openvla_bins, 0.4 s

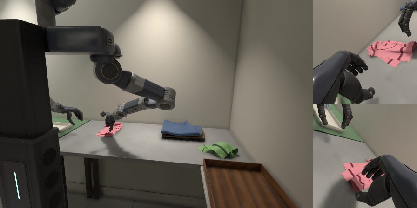R -318 158 1169, -25 87 43, -50 -50 70, 40, tips 15 19 125, 21 74 125, 4 74 125, -13 75 121, -28 77 109. L -541 118 1192, 23 87 43, -52 49 -70, 45, tips 15 -17 124, 21 -77 125, 4 -77 125, -13 -78 122, -28 -80 109. Base. Camera 1259, 2 -98 -21

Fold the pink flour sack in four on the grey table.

119 128 134 122 104 114 106 128 128 128 128 128 128 128 128 128 128 128 128 128 128 128 128 128 128 128 128 128 119 128 128 128 128 128 128 128 128 128 128 128 128 128 128 128 128 128 128
